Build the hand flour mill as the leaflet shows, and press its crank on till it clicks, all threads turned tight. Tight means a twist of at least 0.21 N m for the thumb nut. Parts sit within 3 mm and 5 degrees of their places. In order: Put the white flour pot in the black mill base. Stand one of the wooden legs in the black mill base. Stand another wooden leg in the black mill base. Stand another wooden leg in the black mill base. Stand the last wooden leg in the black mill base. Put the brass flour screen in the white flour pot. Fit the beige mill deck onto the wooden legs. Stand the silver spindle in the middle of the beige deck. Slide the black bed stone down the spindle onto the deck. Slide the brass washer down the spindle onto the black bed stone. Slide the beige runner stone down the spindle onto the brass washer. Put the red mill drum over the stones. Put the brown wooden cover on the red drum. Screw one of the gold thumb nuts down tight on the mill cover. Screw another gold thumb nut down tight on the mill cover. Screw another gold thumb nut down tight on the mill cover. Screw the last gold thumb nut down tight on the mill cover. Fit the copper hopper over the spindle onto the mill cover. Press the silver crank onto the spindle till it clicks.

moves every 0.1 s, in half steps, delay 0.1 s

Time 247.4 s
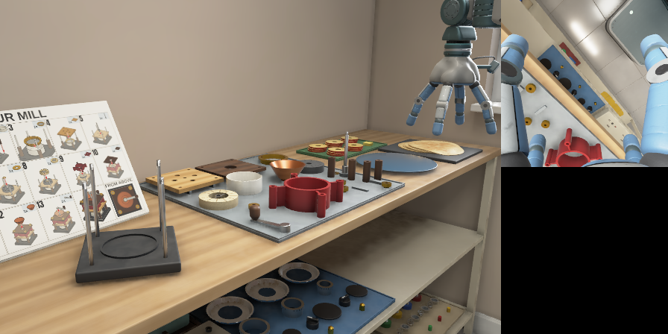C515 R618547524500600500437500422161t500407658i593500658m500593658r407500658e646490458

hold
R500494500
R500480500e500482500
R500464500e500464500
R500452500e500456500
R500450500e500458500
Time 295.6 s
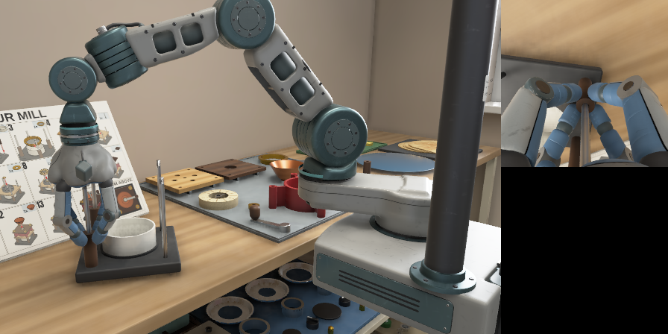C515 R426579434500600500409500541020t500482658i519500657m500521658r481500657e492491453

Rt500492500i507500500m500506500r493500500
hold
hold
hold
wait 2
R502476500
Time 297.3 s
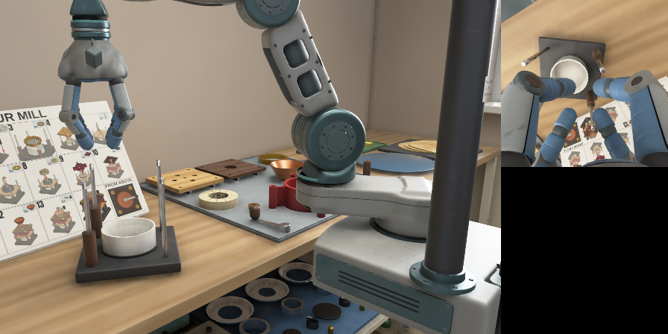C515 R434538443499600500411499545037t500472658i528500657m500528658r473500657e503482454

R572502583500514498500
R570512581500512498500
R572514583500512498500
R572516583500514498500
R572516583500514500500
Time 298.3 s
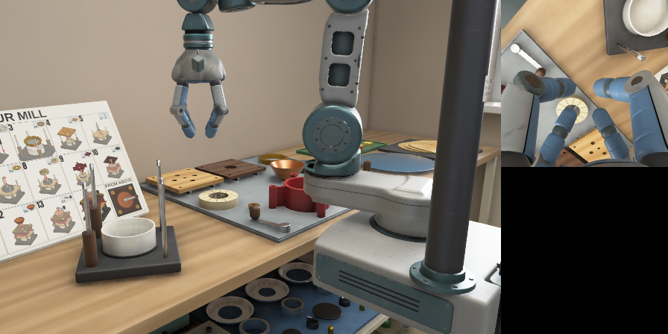C515 R472543487499600500425500566037t500472658i528500657m500528658r473500657e541475470

R575516579500512498500
R575516579500514500500
R575514577500514500500
R577514576500514498500
R579516574502512498500
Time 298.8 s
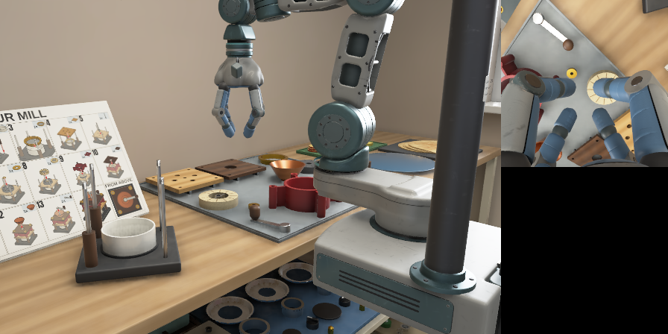C515 R493547509499600499433500574037t500472658i528500657m500528658r473500657e554476473

R581516574502512500500
R581514572500514500500
R583514570500514498500
R583516568500512498500
R586516566502512500500
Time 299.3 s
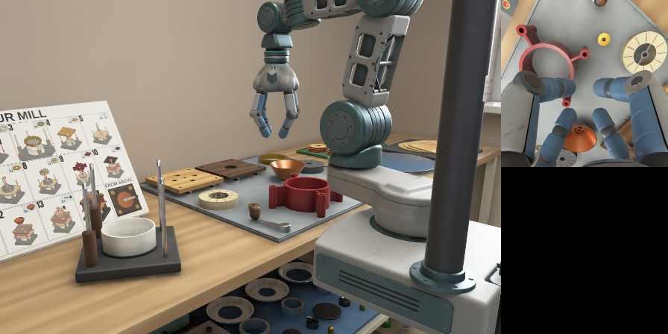C515 R514551528500600499442500582037t500472658i528500657m500528658r473500657e561477475

R586516566502514500500
R586514564502514498500
R588514562500514498500
R590514561500512500500
R592516559502512500500
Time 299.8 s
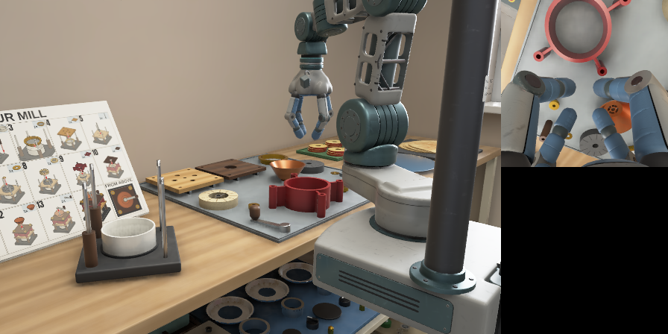C515 R538556546500600499453500588037t500472658i528500657m500528658r473500657e565476480

R592516557502512498500
R590514557500514498500
R590514559500514498500
R592516559502512500500
R592516557502512500500
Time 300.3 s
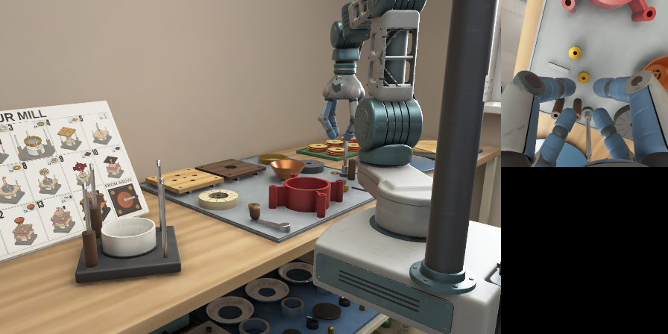C515 R563560562500600499464501593037t500472658i528500657m500528658r473500657e569475492

R590518557502512498500
R577534550502512498500
R559550538500510500500
R534552522
R513542509502502498500
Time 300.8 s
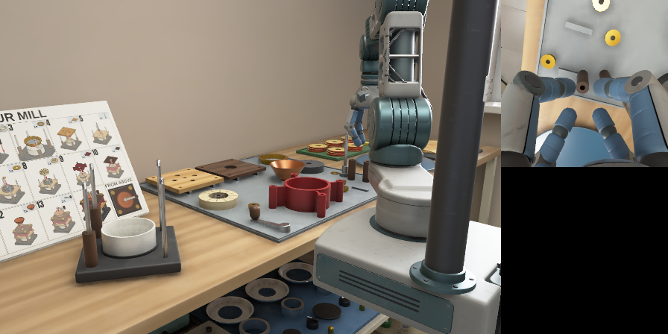C515 R584570575499600499473501596037t500472658i528500657m500528658r473500657e578478509

R502524500
hold
hold
hold
R498520500
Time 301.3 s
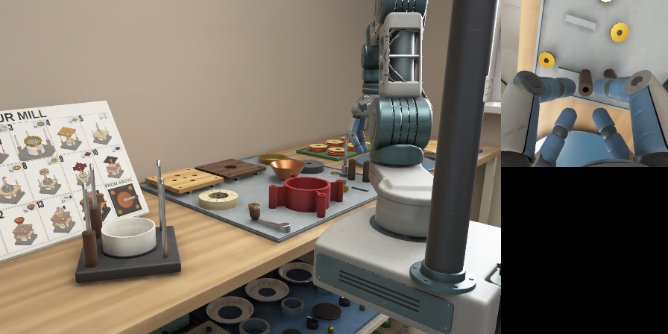C515 R584573575500600500473500596037t500472658i528500657m500528658r473500657e578478510

R498542502
R498548500
R500540500
R500524498
hold
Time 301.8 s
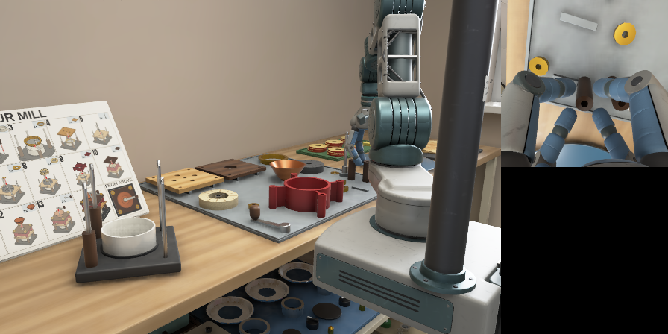C515 R584583575500600500473500596037t500472658i528500657m500528658r473500657e578479514

hold
Rt500505500i496500500m500495500r505500500
hold
Rt500505500i496500500m500495500
Rt500506500i496500500m500494500r505500500
Rt500505500i496500500m500495500r505500500
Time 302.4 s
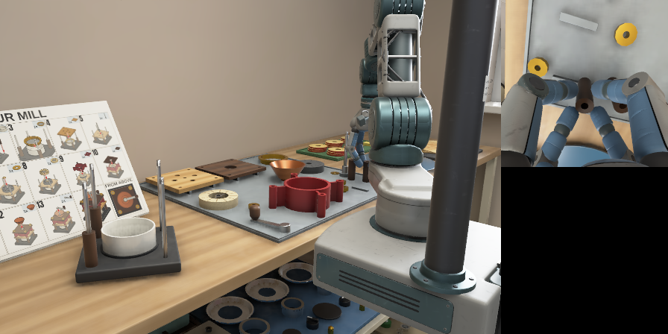C515 R584583575500600500473500596028t500477658i524500657m500523658r477500657e578479514

Rt500506500i496500500m500495500r505500500
Rt500506500i496500500m500494500r505500500
Rt500501499i496500500m500499499r505500500
Ri496500500r500500499
Rt500505498i498500499m500494497r503500498
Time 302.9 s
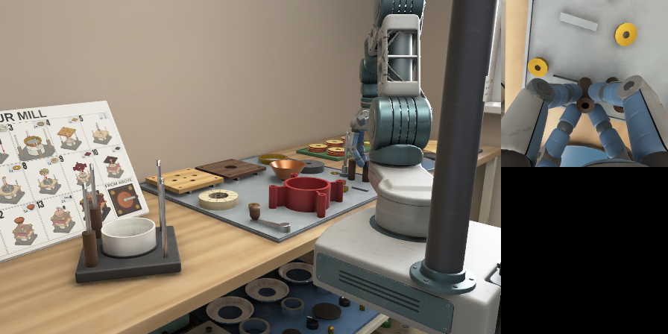C515 R584583575500600500473500596018t500483659i519500657m500519659r482500658e578479514

Rt500508498i494500497m500489496r508500496
Rt500509498i492500496m500488496r510500496
Rt500508497i492500496m500488495
hold
hold
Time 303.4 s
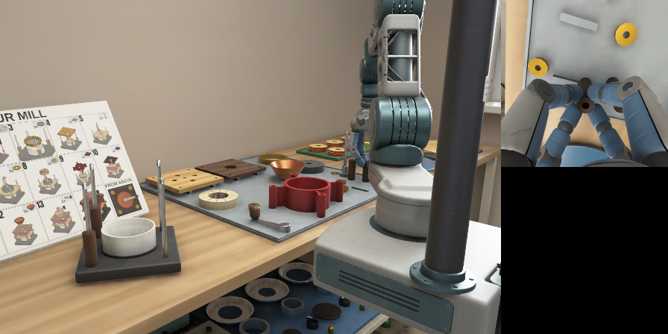C515 R584583575500600500473500596016t500484658i518500657m500519658r483500657e578479514

R498478500e507496488
R492456495
R468448476
R441454454
R422464442t500508496i491500496m500487494r510500495
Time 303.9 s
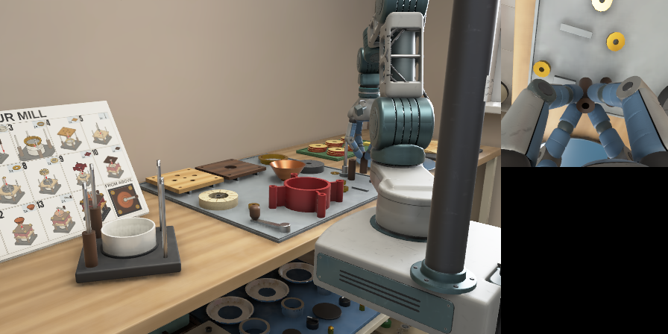C515 R579575572500600500473500596016t500484658i518500657m500519658r483500657e577478509

R418470438i490500495m500486494r511500495
R418474436t500510495i489500494m500485493r512500494
R416474436
R416474436
R416474438t500509495
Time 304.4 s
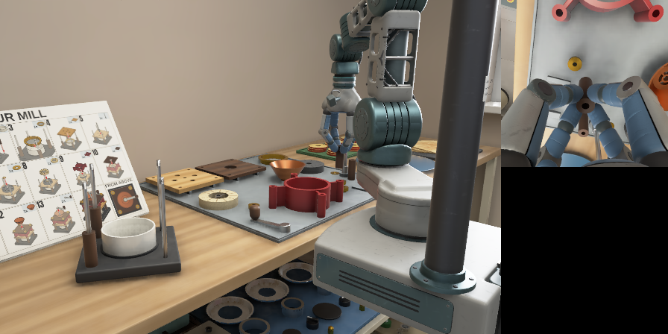C515 R557567555501600501473499596015t500484658i518500657m500518658r483500657e569475490

R416474438
R416474436
R416474436
R416474438
R416474438
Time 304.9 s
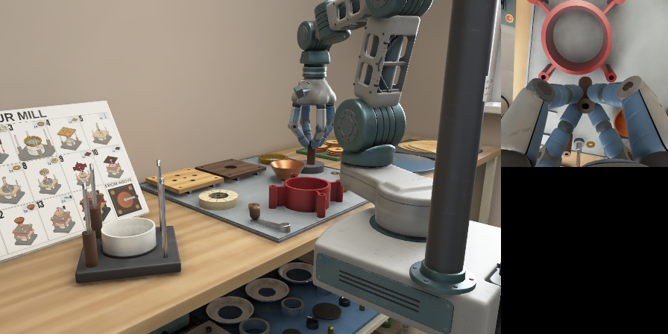C515 R535560537501600501473499596015t500484658i518500657m500518658r483500657e566477475

R416474438
R418474438
R418474438
R416474436
R416474436
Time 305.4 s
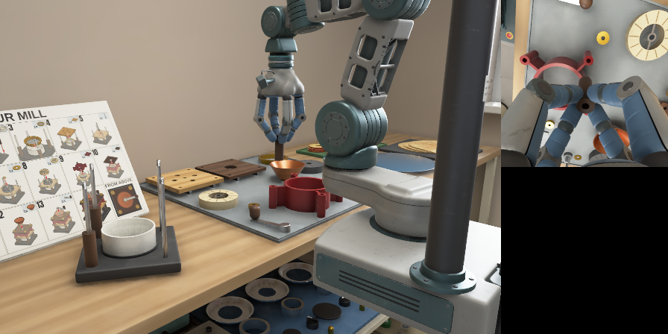C515 R513553520501600501473500596015t500484658i518500657m500518658r483500657e562478469

R418474438
R418474438
R416474438
R416474438
R418474438
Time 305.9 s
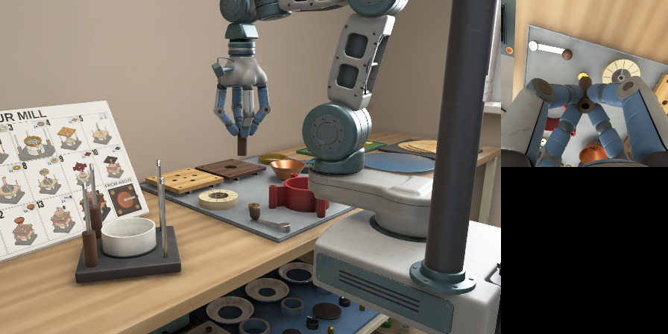C515 R490545503501600500473500596015t500484658i518500657m500518658r483500657e554477467

R418474438
R418474436
R418474436
R416474438
R418476440
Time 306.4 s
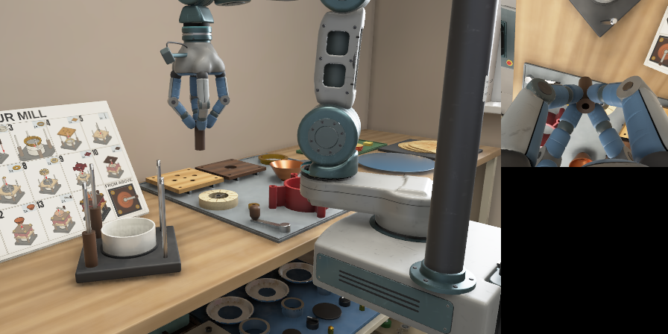C515 R468538486501600500473500596015t500484658i518500657m500518658r483500657e539475466

R422480442
R432486447
R452506465
R475522482
R492518495i490501495r512501494
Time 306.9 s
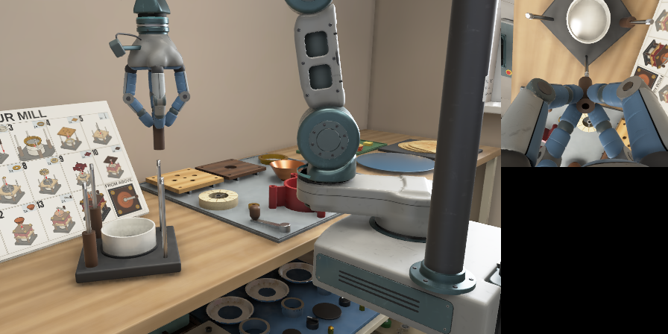C515 R451536473501600500473500596015t500484658i518500657m500518658r483500657e522476463

hold
R502502500
hold
Rt500508497i490501495r513501494
R502504502i490501495r513501494
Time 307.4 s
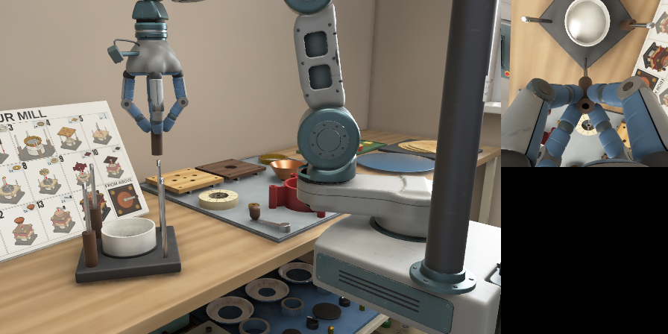C515 R450538472500600500473500596015t500484658i518500657m500518658r483500657e522476463

R502508504i490501495r512501494
R502508504t500509496i489501495m499485493r512501494
R500508502i489501495m499485493r512501494
R500510500i489501495m499485493r512501494
R500510500i489501495m499485493r512501494
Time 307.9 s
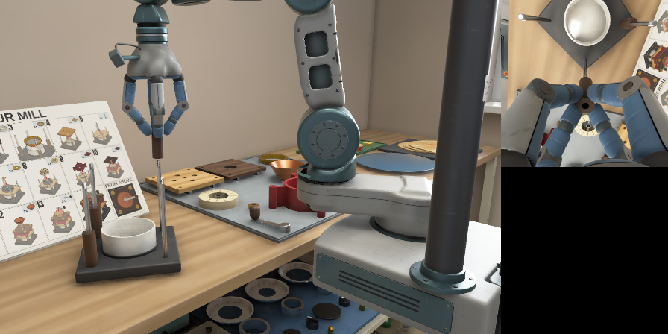C515 R451540473500600500473500596015t500484658i518500657m500518658r483500657e522476463

R500508500i489501495m499485493r512501494
R502508500i489501495m499485493r512501494
R502506500i489501495m499485493r512501494
Ri489501495m499485493r512501494
Ri489501495m499485493r512501494
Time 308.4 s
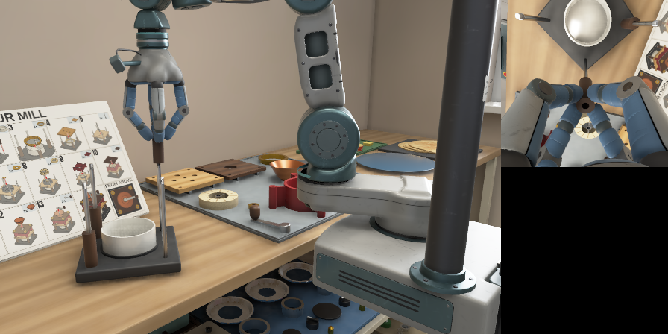C515 R451542473500600500473500596015t500484658i518500657m500518658r483500657e522476463

R500500500i489501495m499485493r512501494
Ri489501495m499485493r512501494
R500510500i489501495m499485493r512501494
R498528498i489501495m499485493r512501494
R498544498i489501495m499485493r512501494
R500552498i489501495m499485493r512501494
R500556500i489501495m499485493r512501494
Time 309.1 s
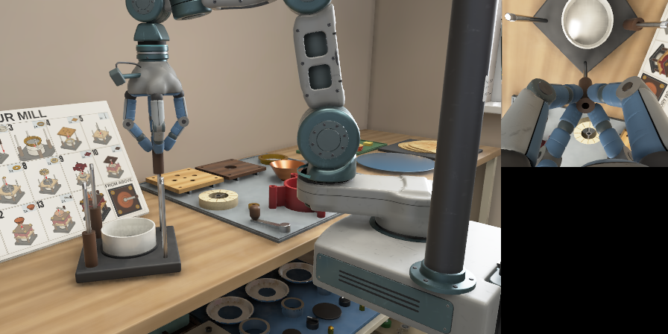C515 R450549473500600500473500596015t500484658i518500657m500518658r483500657e521476463

R500556500i489501495m499485493r512501494
R500554500i489501494m499485492r512501493
R500554500i489501494m499485492r512501493
R500554500i489501495m499485493r512501494
R500556500i489501495m499485493r512501494
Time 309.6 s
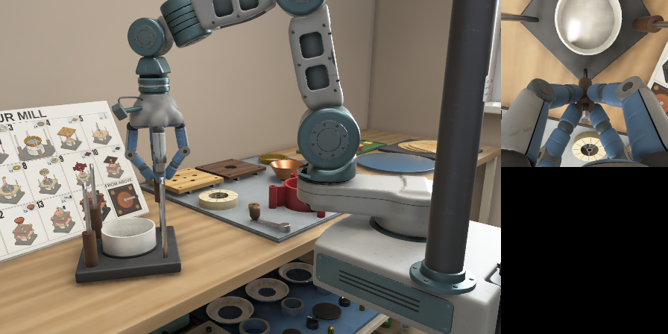C515 R450564473501600500473500596015t500484658i518500657m500518658r483500657e519477463

R502554500i489501495m499485493r512501494
R502552500i489501494m499485493r512501494
R500544500i489501494m499485493r512501494
R500532500i489501494m499485493r512501494
R500518500i489501495m499485493r512501494
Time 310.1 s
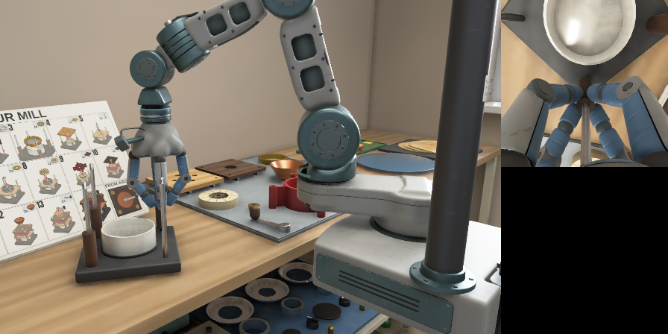C515 R450578473500600500473500596015t500484658i518500657m500518658r483500657e513478464

R500506500i489501495m499485493r512501494
Ri489501495m499485493r512501494
Ri489501494m499485492r512501494
Ri489501494m499485492r512501494
Rt500504498i494501497m499492497r506501497
Rt500501500i500500501m500500501r501500500
Rt500498500i502500500m500502500r498500500
Rt500496500i504500500m500504500r496500500
Rt500488499i511500499m500510498r489500499
Rr489500500
Rt500493499i505500500m500505499r494500500
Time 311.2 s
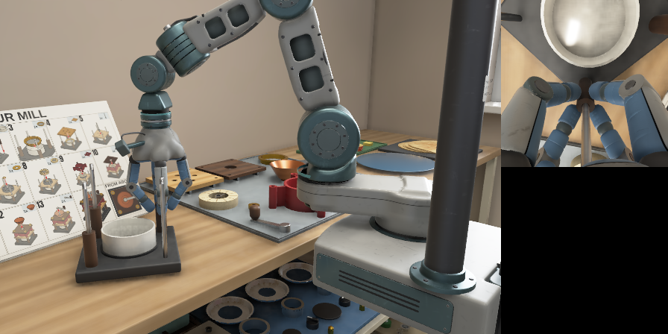C515 R450579473500600500473500596025t500479658i523500657m500523658r479500657e512478464

hold
hold
Rt500501500m500499500
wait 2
R500476500
R500450500e524494504
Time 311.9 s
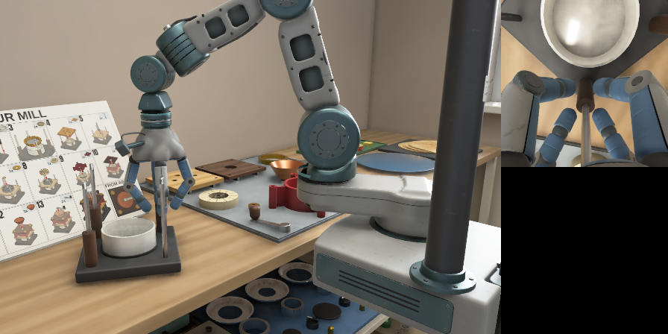C515 R450579473500600500473500596036t500473657i528500657m500527657r472500657e512478464

R500424500
R502406502
R502396500
R504392502
R515396513500502500500
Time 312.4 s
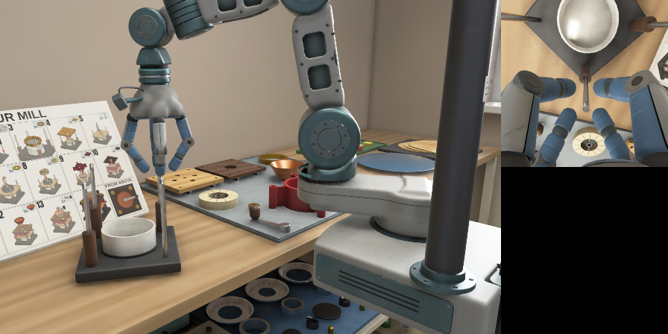C515 R451556473500600500473500596036t500473657i528500657m500527657r472500657e520476464

R528404526500506500500
R549424544500508498500
R566448559500510498500
R575476568500512498500
R581496570500514498500
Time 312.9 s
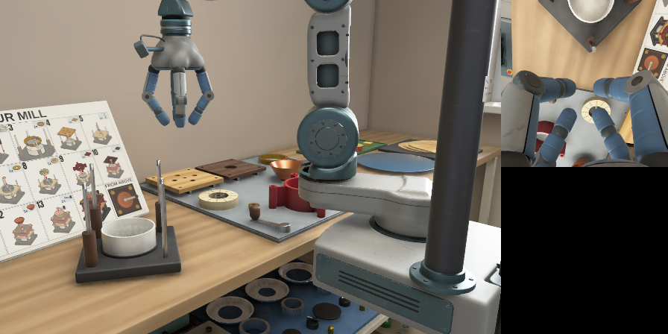C515 R462535483499600500480499598036t500473657i528500657m500527657r472500657e531475465

R583506570500514498500
R583510572500514500500
R581510572500514500500
R581510570498514498500
R581510570500512498500
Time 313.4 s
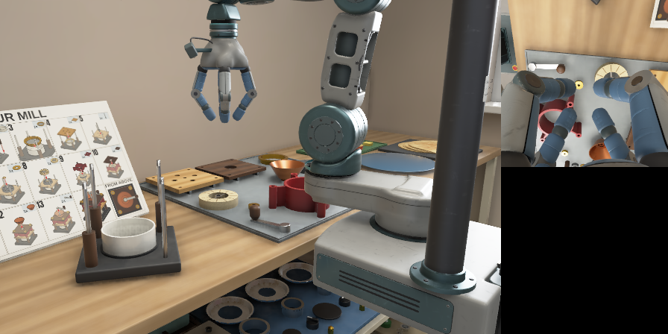C515 R484537502499600500492500600036t500473657i528500657m500527657r472500657e547476467

R581510570500512498500
R581510570500514500500
R581510572500514500500
R581510572500514498500
R581508570500514498500
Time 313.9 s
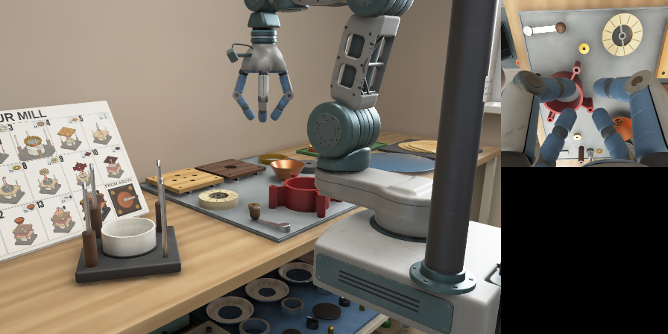C515 R506540522500600500505500600036t500473657i528500657m500527657r472500657e555477468

R581510570500512500500e520498524
R581510570502512500500
R581510570502514498500
R579510570500514498500
R579510572500514500500
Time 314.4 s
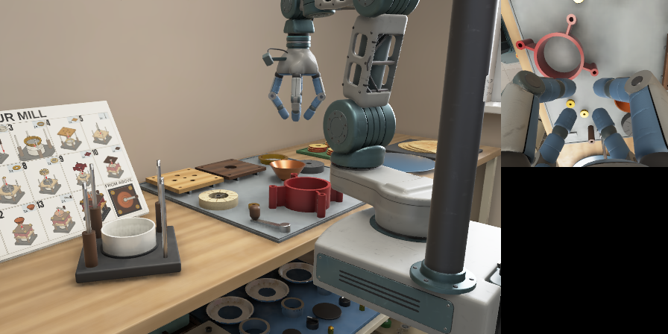C515 R528543540500600500517500599036t500473657i528500657m500527657r472500657e559477474

R581510572502514500500
R581510570502514498500
R579508570502512498500
R581510572502512500500
R581512570502514500500
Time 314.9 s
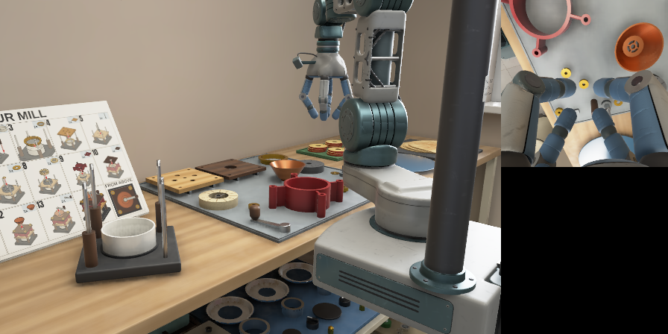C515 R550545560500600500529500596036t500473657i528500657m500527657r472500657e562475487

R579520568500514500500
R576532566500512498500
R566554559502510498500
R553572546502508500500
R536584531502506500500
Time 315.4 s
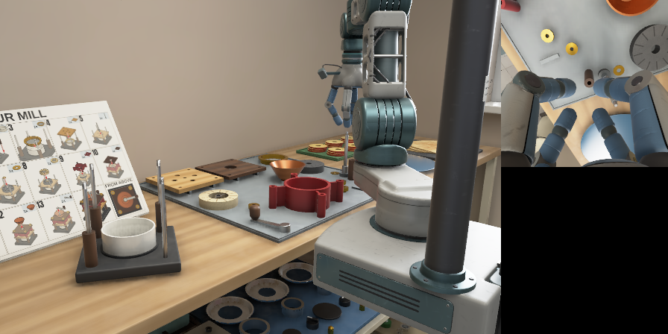C515 R570555577500600499539501592036t500473657i528500657m500527657r472500657e567477505

R519586517
R506570506502502498500
R500548502
R498524500
R498508498
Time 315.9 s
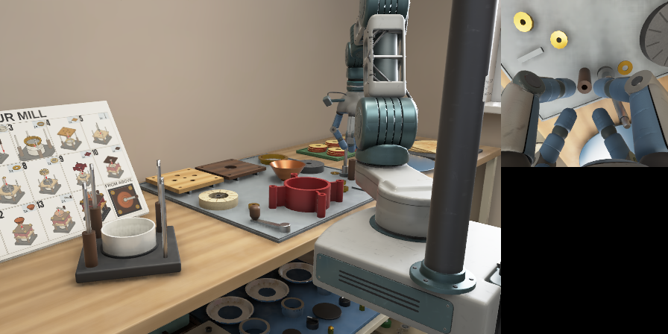C515 R574573581500600500542500591036t500473657i528500657m500527657r472500657e570479514

hold
hold
R498522500
R498542500
R498548500
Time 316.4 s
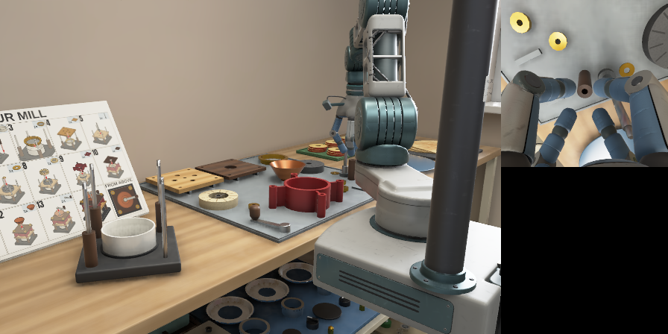C515 R574576580500600500541500591036t500473657i528500657m500527657r472500657e569480515

R500540500
R500524500
hold
hold
Rt500504500i496500500m500496500r504500500
hold
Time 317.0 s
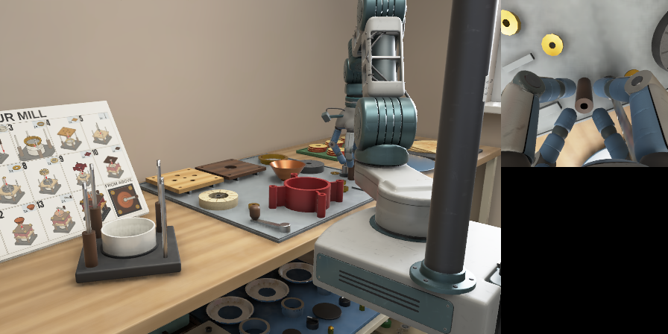C515 R574583580500600500541500591036t500473657i528500657m500527657r472500657e569481518

Rt500504500m500496500r504500500
Rt500504500i496500500m500496500r504500500
Rt500504500i496500500m500496500r504500500
Rt500504500i496500500m500496500r504500500
Rt500505500i496500500m500495500r504500500
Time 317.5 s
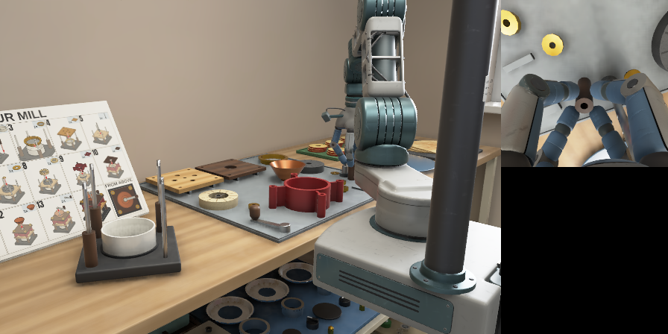C515 R574583580500600500541500591024t500479657i522500657m500522657r478500657e569481518

Rt500505500i496500500m500495500r504500500
Rt500502500i496500500m500500501r505500500
Rt500499500i496500500m500501500r499500500
Rt500504498i497500498m500494497r504500498
Rt500507497i493500496m500489495r509500496
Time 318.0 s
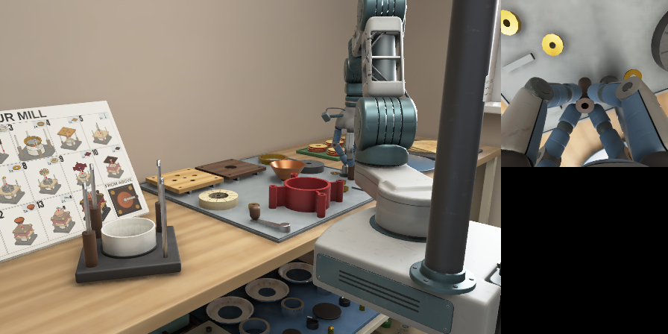C515 R574583580500600500541500591019t500482658i518500658m500520658r481500658e569481518

Rt500508496i491500495m500487494r512500494
Rt500506498i493500497m500490496r509500496
hold
Rt500506498i493500497
Rt500506497m500490495
